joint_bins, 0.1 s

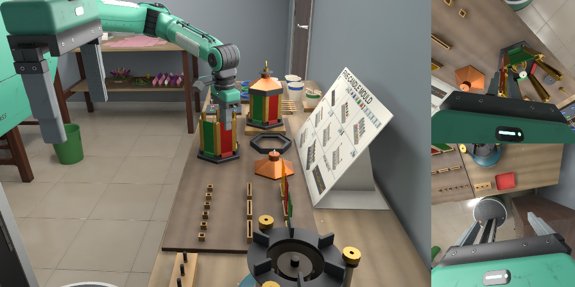R joints 125 67 -101 130 -67 98 -118, 404 -297 433, 0 0 -100, 0 -100 0, 110. L joints 71 59 -87 107 76 -79 -103, 539 325 138, 1 0 -100, -48 88 -1, 18. Torso joints 732. Base. Camera 594 -660 575, -8 89 -45, 100 7 -3

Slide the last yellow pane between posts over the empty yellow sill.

128 128 128 128 128 128 128 255 130 129 130 130 130 125 128 41 128 128 128 128
